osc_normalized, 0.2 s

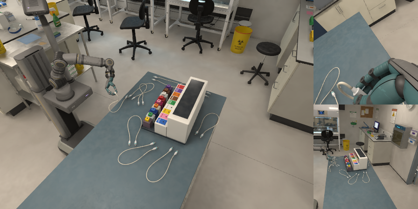R 565 72 1088, 89 -21 -40, -40 -77 -49, 8, tips 12 28 105, 20 48 106, 5 50 105. Base. Camera 1295 -625 1977, -34 60 -72, 87 49 -1

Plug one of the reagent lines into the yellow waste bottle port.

[0.295, -0.070, -0.133, -0.039, -0.087, 0.087, 1.00, 0.000, 0.000, 0.000, 0.000, 0.000, 0.000, 0.000, 0.000, 0.000, 0.000, 0.000, 0.000]
